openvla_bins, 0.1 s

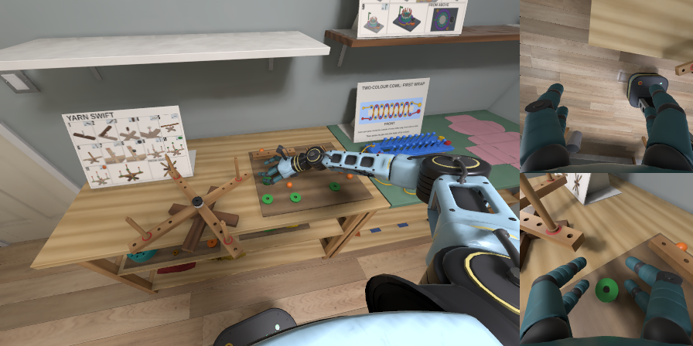R 26 -7 722, -76 18 62, 37 -67 65, 52, tips 19 -34 131, 19 34 131, -19 34 131, -19 -34 131. L -612 135 295, 0 69 73, 94 -24 23, 112, tips 19 66 131, 19 -66 131, -19 -66 131, -19 66 131. Base. Head -19 46. Camera 590, 0 -69 -73

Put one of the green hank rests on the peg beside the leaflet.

128 128 128 128 128 128 119 128 128 128 128 128 128 128 128 128 128 128 128 128 128 128 128 128 128 255 128 128 128 128 128 128 128 128 128 128 128 128 128 128 128 128 128
